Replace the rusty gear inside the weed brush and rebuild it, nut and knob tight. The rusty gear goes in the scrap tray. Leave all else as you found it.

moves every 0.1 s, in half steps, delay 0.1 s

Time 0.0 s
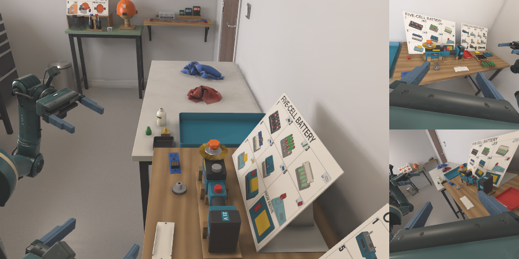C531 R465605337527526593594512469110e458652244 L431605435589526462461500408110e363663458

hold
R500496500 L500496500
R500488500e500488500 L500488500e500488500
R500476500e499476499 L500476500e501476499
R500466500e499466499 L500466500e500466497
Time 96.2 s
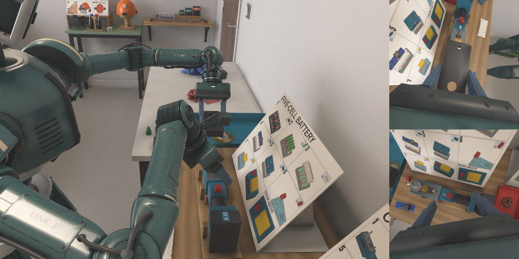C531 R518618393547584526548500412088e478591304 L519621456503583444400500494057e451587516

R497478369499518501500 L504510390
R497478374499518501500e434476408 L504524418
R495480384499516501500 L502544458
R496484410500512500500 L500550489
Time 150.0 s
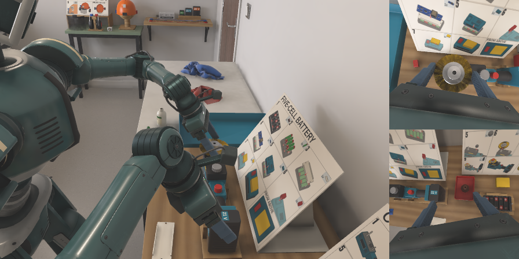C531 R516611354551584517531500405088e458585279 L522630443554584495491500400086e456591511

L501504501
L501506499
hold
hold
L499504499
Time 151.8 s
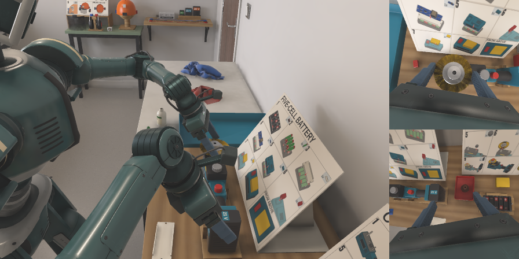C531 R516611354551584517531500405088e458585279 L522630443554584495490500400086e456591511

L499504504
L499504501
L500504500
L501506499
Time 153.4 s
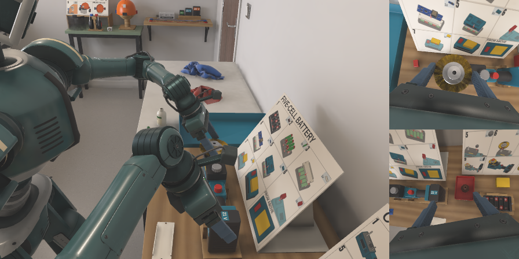C531 R516611354551584517531500405088e458585279 L522630443554584496491501400086e456591511

L507504498
L507504501
L504504504
L503504506
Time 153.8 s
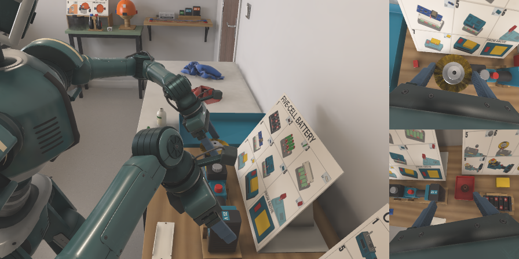C531 R516611354551584517531500405088e458585279 L522630443554584495491500400086e456591511

L501504504
L499504504
L499504504e497490506
L497504503e497492506
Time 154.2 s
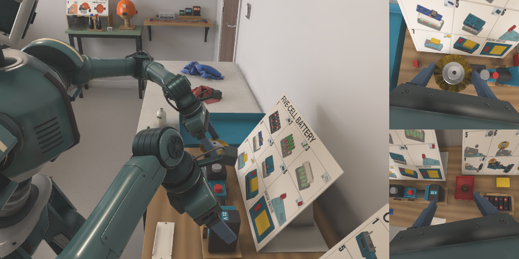C531 R517611354551584517531500405088e458585279 L522630443555583494490500400086e456590512

L496504501
L496504499
L499504499
L501506499
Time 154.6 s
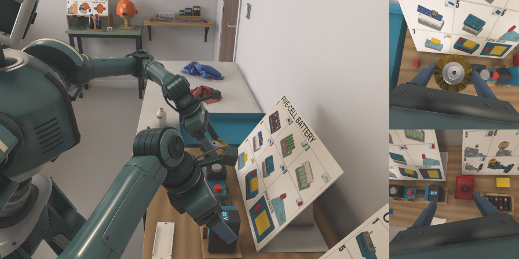C531 R517611354551584517531500405088e458585279 L521630443555583495491500400086e456590512

L504506499
hold
hold
L501500499
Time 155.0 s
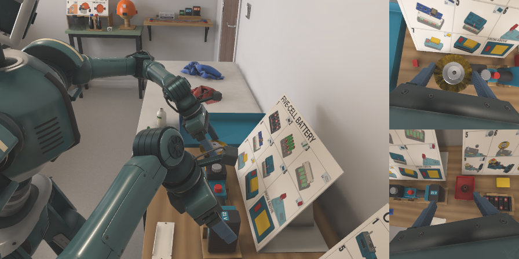C531 R517611354551584517531500405088e458585279 L522631443554584495491500400086e456590511

L501504499
hold
hold
hold
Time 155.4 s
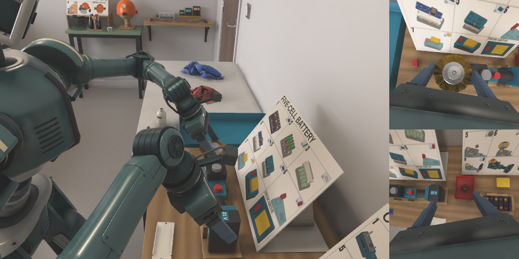C531 R517611354551584517531500405088e458585279 L522632443554584495491500400086e456591511

L501512499
L501520499
L501516499
hold
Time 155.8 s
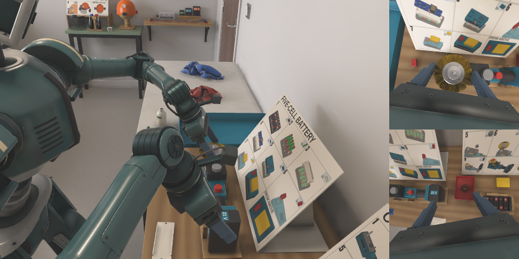C531 R516611354551584517531500405088e458585279 L522633443555583495491500400086e456592511

hold
L500510500499500501524
hold
L503504500500500500500
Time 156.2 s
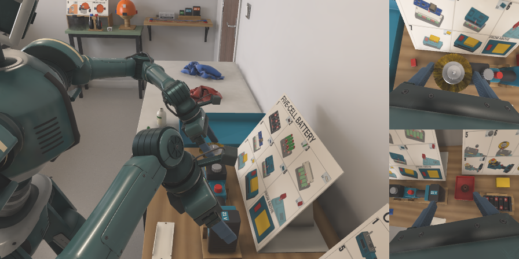C531 R517611354551585517531500405088e458586279 L522635443554584495491500400101e455592511

hold
L500494500
L500478500
L499458504499498501460
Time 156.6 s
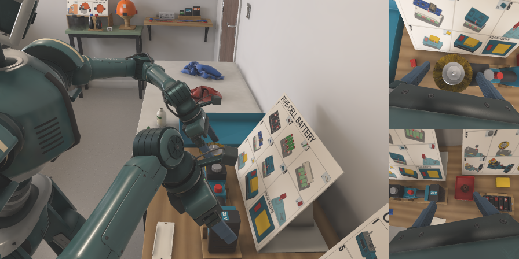C531 R517611354551584517531500405088e458585279 L522633443555584495491500400110e456592511

L496458527496492507460
L492474554492484514460
L491490584489476517460
L487504605488472519467
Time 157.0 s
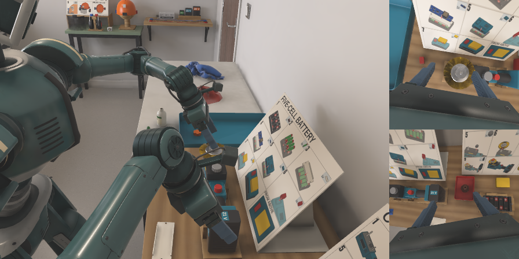C531 R517611354551584517531500405088e458585279 L520626454548588496502494400079e451588516

L485520616486470520500
L486534615486468520500
L488548611489468520500
L488554608490468521500e458494520
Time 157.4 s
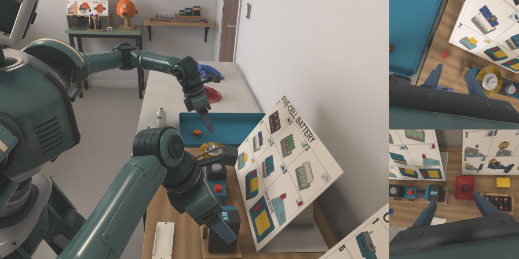C531 R517611354551584517531500405088e458585279 L517633479536593496527486405055e437587524

L486558606492468520500
L486558606493468518500
L486560606495468520500
L487558605496466521500
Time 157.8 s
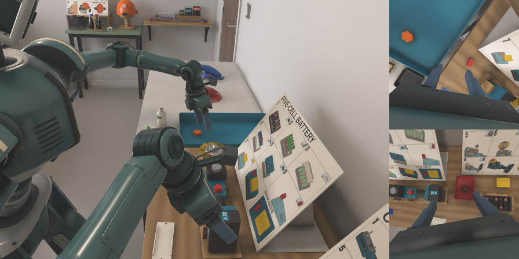C531 R517611354551584517531500405088e458585279 L514646502522598498551486415055e431587527

L486558606496466521500
L486558606497466520500
L489556603499466518500
L489554595500468517500
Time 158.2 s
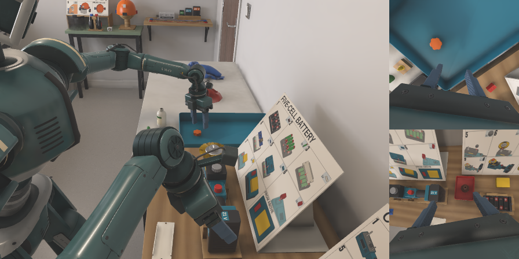C531 R517611354551584517531500405088e458585279 L510658525507600499572494431055e433590526

L491544578502476513500
L494532555502482510500
L498516528
hold
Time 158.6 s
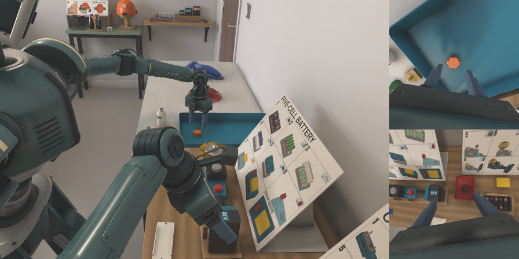C531 R517611354551584517531500405088e458585279 L508665538500600499581500442055e437593523

L500500500
hold
hold
hold
L503520500
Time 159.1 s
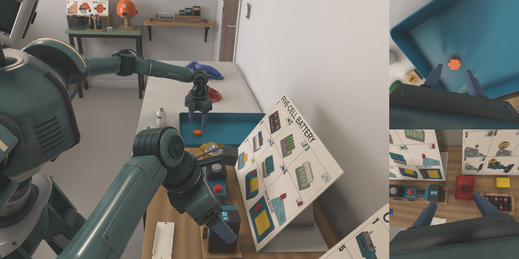C531 R517611354551584517531500405088e458585279 L508665538500600500581500442055e437593523

L503538500
L501544499
L500538500
L500530500
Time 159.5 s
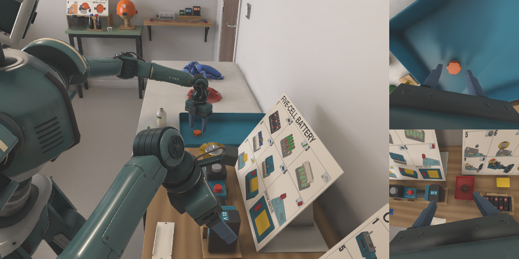C531 R517611354551584517531500405088e458585279 L508673538500600500581500442055e439597522

L500522500
L500512500
L500504500
L500500500500498500500
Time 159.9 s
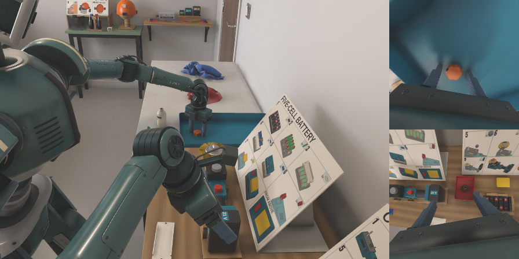C531 R517611354551584517531500405088e458585279 L508677538500600500581500442055e439598521

L500500500500498500460
L500500500500500500460
L500500500500500500460
L500500500500500500460
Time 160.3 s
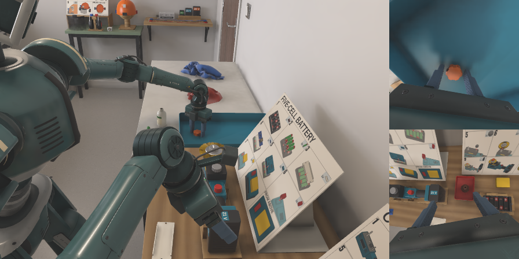C531 R517611354551584517531500405088e458585279 L508677538500600500582500442038e439598521

L500500500500500500465
hold
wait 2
L501470490500492500500
L502440475501484501500
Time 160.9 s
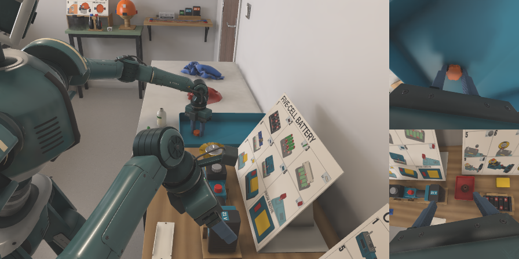C531 R517611354551584517531500405088e458585279 L508676537500600500582500443034e439597521

L506428442501474501500
L510432409500468500500
L511434394500466500500e504476504
L511436388499464501500
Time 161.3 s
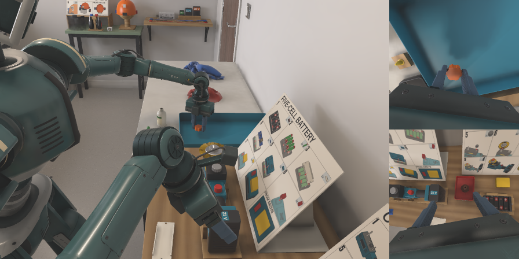C531 R517611354551584517531500405088e458585279 L511661523500600501592500460034e437592524

L511436385499464501500
L512438384499466501500
L512438387500466500500
L512438387500466500500
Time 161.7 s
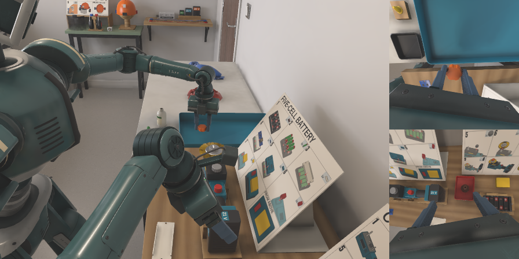C531 R517611354551585517531500405088e458585279 L513648498500600500599500486034e444590521

L512438387499464501500
L512438387499464501500
L514438388500466500500
L512440387500466500500
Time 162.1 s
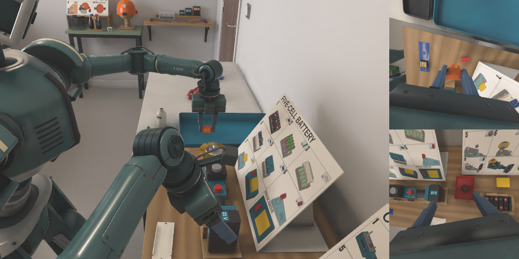C531 R517611354551585517531500405088e458585279 L517634474500600500599500512034e456588512

L512444387500466500500
L511448391500466500500e560478433
L511458411500472500500e546474444
L507472435500480500500e532474458
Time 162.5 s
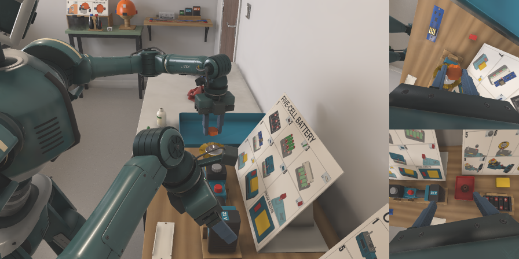C531 R517611354551584517531500405088e458585279 L520622450500600501593500536034e468583499

L504486465
hold
hold
hold
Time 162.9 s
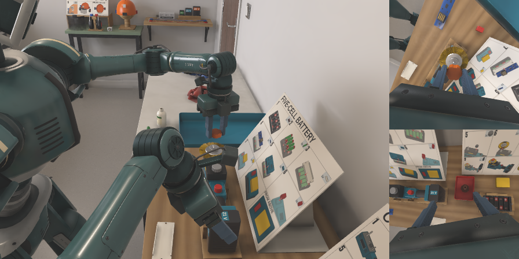C531 R517611354551584517531500405088e458585279 L520620443500600501591500542034e470581496

hold
L499520501500498500500
L499536501500496500500
L499538501
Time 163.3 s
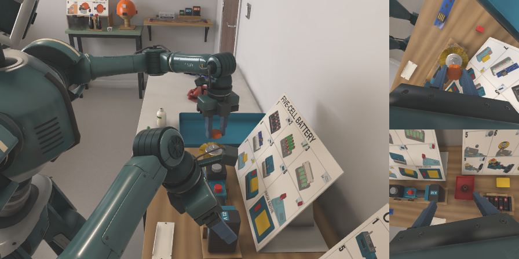C531 R517611354551584517531500405088e458586279 L520623443500600501590500543034e470583496

L499530501499498499500
L499522501
L500514500
L500508500
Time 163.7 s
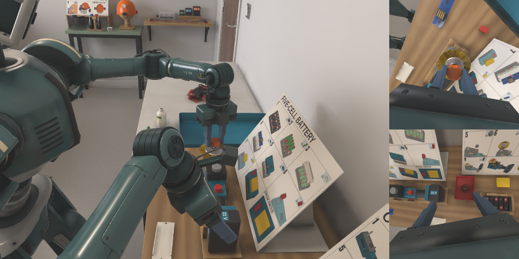C531 R517611354551584517531500405088e458585279 L520628444500600500590500544034e469586497

hold
hold
L500504500500548500500
L500504500501598501500
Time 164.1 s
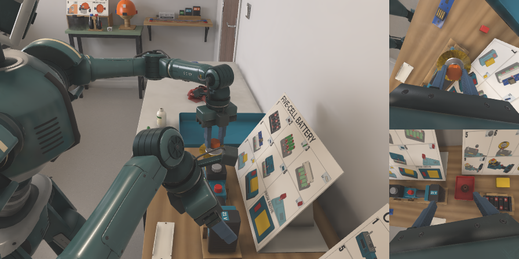C531 R517611354551584517531500405088e458585279 L520629444500600500595500532034e469586497

L500504500500620500500
L500504500500622500500
L499504501500622500500
L499504501500622500500
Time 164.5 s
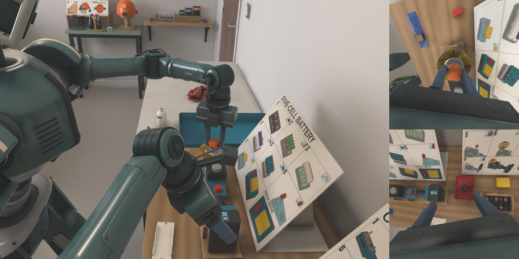C531 R517611354551584517531500405088e458586279 L520629444500600500584500447034e469585497

L499504501501622499500
L499504501500622500500
L499504501500620500500
L499504501500620500500
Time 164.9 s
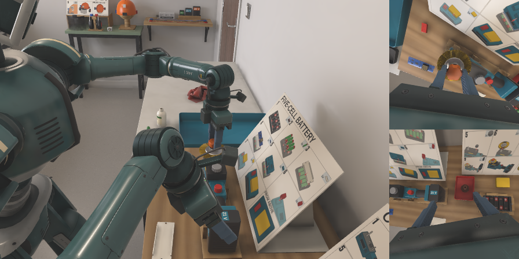C531 R517611354551584517531500405088e458586279 L520629443500600500512500401034e469584497

L499504501500622500500
L499504501500622500500
L499504501500622500500
L499504501500622500500
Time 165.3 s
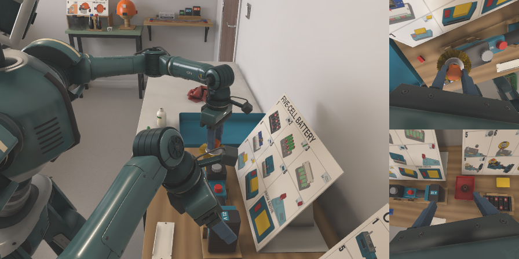C531 R517611354551584517531500405088e458585279 L520629443500600500430500429034e469583498

L499504501500622500500
L499504501500622500500
L499504501500620500500
L499504501501620499500e499488504
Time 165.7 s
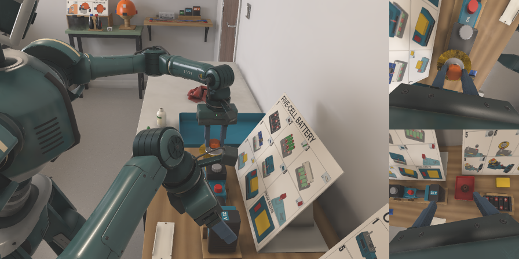C531 R517611354551584517531500405088e458586279 L520629443500600500400500510034e469582498

L500504503501622499500
L500504503500622500500
R501498501 L500504503500622500500
L500504503500622500500
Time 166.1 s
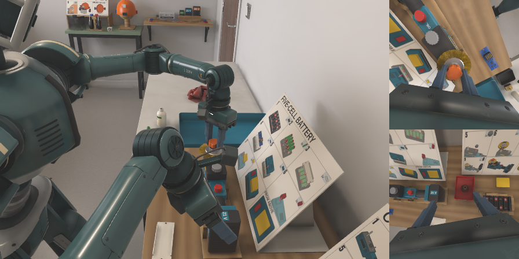C531 R517611354551584517531500405088e458586280 L520629443500600500445500584034e469581498

L500504503500622500500
L499504501500622500500
L499504501500622500500
L500504500500612500500
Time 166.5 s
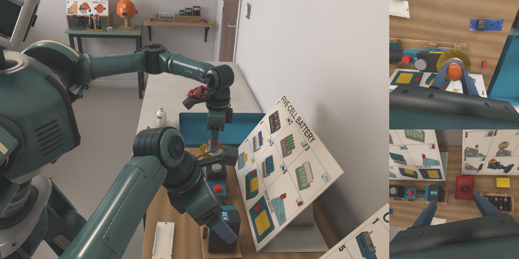C531 R517611354551584517531500405088e458586280 L520629444500600500531500595034e469581498

L500504500500572500500
L500504500500528500500
hold
hold
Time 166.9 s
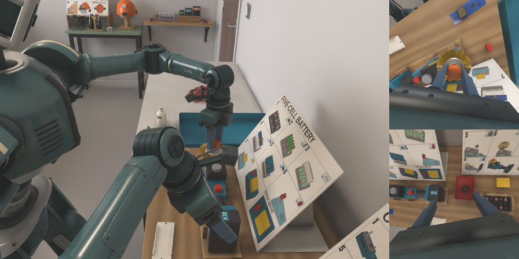C531 R517611354551584517531500405088e458586280 L520629444500600500559500581034e469581498

L500504500500500500510
hold
hold
hold
